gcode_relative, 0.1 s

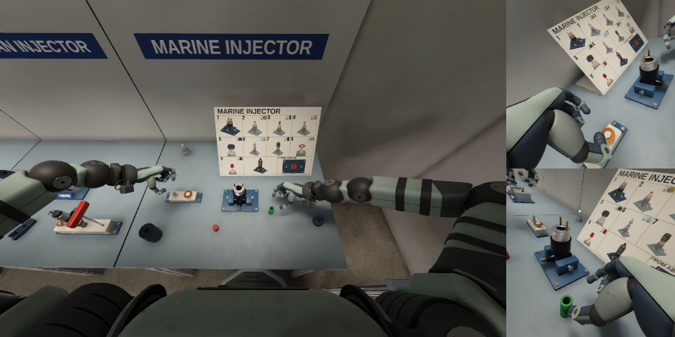R 404 -92 81, -28 52 -80, 88 47 0, 27, tips 13 12 104, 12 67 105, 6 37 62, -8 34 56. L 423 286 156, -17 -39 -90, -92 40 1, 21, tips 14 -16 91, 14 -63 92, 6 -37 62, -8 -34 55. Base. Head 0 54. Camera 127 1 677, 58 0 -82, 0 -100 0

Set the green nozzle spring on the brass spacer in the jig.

T1 G91 G1 X-0.4 Y0.3 Z-0.9 A-0.1 B-0.1 C0.0 S27.2
T2 G91 G1 X0.0 Y0.0 Z0.0 A0.0 B0.0 C0.0 S21.2
